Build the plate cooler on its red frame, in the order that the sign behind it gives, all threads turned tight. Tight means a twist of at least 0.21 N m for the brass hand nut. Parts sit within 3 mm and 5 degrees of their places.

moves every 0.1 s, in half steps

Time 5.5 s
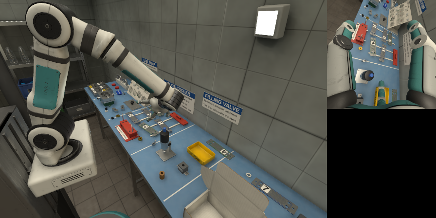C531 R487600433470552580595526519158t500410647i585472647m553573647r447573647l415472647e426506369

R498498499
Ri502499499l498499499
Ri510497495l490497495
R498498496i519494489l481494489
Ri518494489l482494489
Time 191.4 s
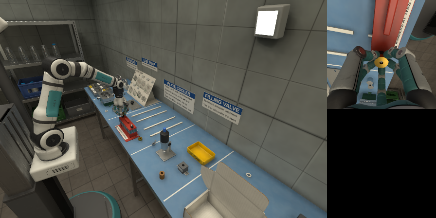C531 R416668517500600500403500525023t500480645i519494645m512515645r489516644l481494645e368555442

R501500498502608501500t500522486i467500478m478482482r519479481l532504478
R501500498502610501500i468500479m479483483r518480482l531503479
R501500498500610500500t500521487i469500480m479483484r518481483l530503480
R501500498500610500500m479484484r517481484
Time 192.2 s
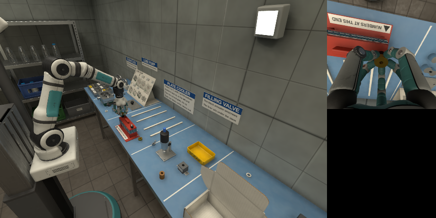C531 R416668517500600500527500596023t500480645i519494645m512515645r489516645l481494645e368555443

R500500497503610500500i470500481m480485485l530503481
R500500497503610500500
R498500499500610500500
R498500499500608500500
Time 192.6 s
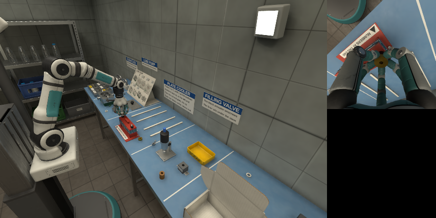C531 R416668517500600500588500548023t500480645i519494645m511515645r489516645l480494645e368555443

R498500499502608501500
R498500499502608501500
R498500499500608500500
R498500499501608498500
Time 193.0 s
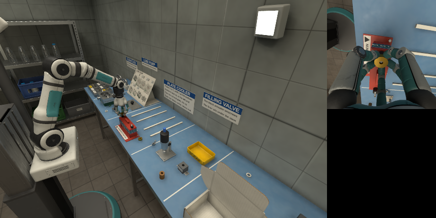C531 R416668517500600500596500471023t500480645i519494645m511515645r489516645l480494645e368555443

R498500499501608498500i470499481r517482484l530502480
R498500499502608501500
R500500500502608501500
R499500502500608500500
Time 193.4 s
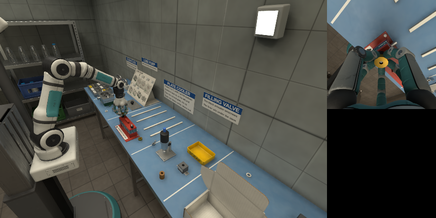C531 R416668517500600500546500411024t500480645i519494645m511516645r489516645l480494645e368555442

R499500502500608500500t500517490i475502485m486486489r514485488l524504485
R499500502501608498500t500506497i490500496m493495497r506494497l510501496
R500500500501606498500t500499500i500499500m499500500r500499500l500499500
R500502500500572500500i500499500m500500499r500500499l500499500
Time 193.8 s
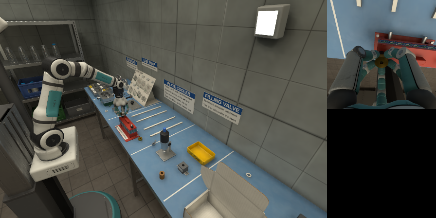C531 R416668517500600500472500404027t500479645i521494646m513517646r488518646l479494646e368555442

R500502500500530500500t500499500i500499500m500500499r500500499l500499500
Rt500499500i500499499m500500499r500500499l500499499
Rt500497500i502498500m500501500r499501500l498499500
Rt500495501i506497500m502505500r497504500l495497500
